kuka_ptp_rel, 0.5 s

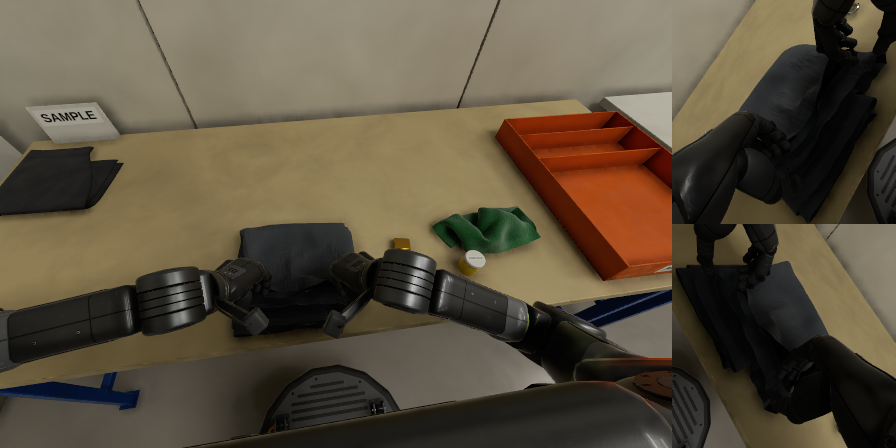R joints 24 32 -55 140 19 -97 41, 282 -67 54, -8 -5 -100, 88 47 -10, 21, tips 15 30 124, 21 62 125, 4 70 125, -13 61 122, -28 63 110. L joints 51 52 -79 141 31 -77 59, 299 119 53, -8 5 -100, -88 46 10, 35, tips 15 -22 125, 21 -71 125, 4 -72 125, -12 -72 122, -28 -74 109. Torso joints 304. Base. Head -8 52. Camera 80 -10 586, 58 -9 -81, -14 -99 1

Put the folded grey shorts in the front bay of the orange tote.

R: PTP_REL {A1 5.17, A2 0.16, A3 7.27, A4 3.29, A5 9.80, A6 -6.98, A7 -0.05}
R: GRIP(33.7)
R: SET_thumb({thumb_x -0.2, thumb_y -8.6, thumb_z 0.8})
R: SET_index({index_x 0.0, index_y 8.9, index_z 1.0})
R: SET_middle({middle_x 0.0, middle_y 1.1, middle_z 0.0})
R: SET_ring({ring_x 0.0, ring_y 10.9, ring_z 0.0})
R: SET_little({little_x 0.1, little_y 10.2, little_z 0.1})
L: PTP_REL {A1 5.80, A2 3.21, A3 5.80, A4 2.38, A5 11.53, A6 -2.35, A7 -2.01}
L: GRIP(35.0)
